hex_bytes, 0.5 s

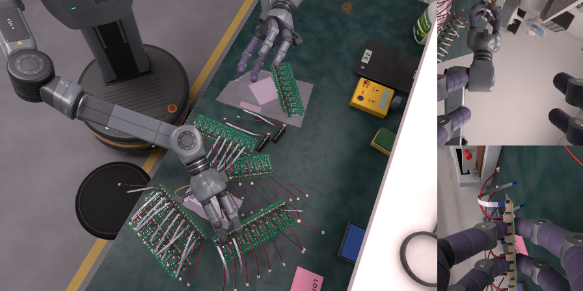R 36 888 126, 43 40 -81, -16 92 36, 0, tips 22 -7 175, 22 9 175, -22 10 174, -22 -6 174. L 111 730 537, -38 3 -93, 39 -90 -19, 90, tips 22 55 176, 22 -55 176, -22 -54 176, -22 55 176. Camera 1006, 1 92 39, 100 -1 0

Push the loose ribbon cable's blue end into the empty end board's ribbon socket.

813A549A360B8077F5FFF80080080080080080080080080080080080080080080080080080066A800800800800800800800800800800800800
